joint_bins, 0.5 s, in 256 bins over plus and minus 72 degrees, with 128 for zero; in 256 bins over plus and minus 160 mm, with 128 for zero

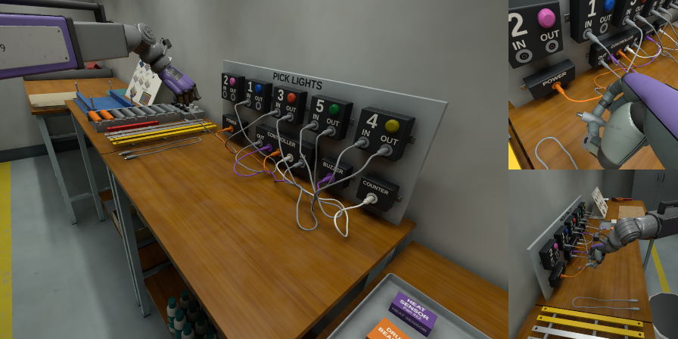R joints -32 92 128 -31 -74 110, 695 296 173, 33 34 -88, 44 -88 -17, 0, tips 17 38 105, 19 58 102, 7 32 70, -8 28 64, -17 31 56. Torso joints 693. Base. Camera 257 -513 390, 61 64 -46, 74 -67 6

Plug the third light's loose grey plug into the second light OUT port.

135 128 203 127 112 158 0 129 128 127 128 128 128 128 128 128 128 128 128 128 128 128 128 128 128 128
